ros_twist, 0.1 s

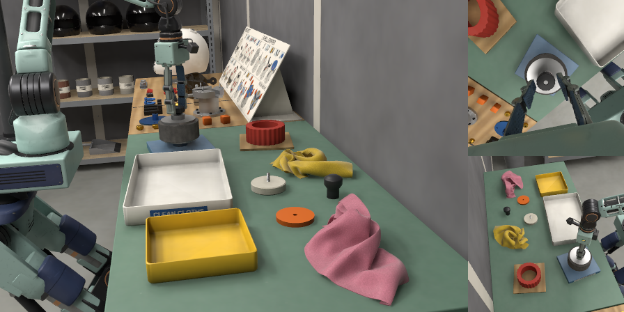R 387 131 145, 0 0 -100, -51 -86 -1, 55. Base. Camera 378 -1388 480, 11 94 -31, 99 -12 -4

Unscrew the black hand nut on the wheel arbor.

twist: {linear: {x: -0.004, y: 0.003, z: -0.009}, angular: {x: 0.01, y: 0.00, z: -2.08}}
gripper: {position: 0.055}
cmd_vel: {linear: {x: 0.000, y: 0.000}, angular: {z: 0.00}}
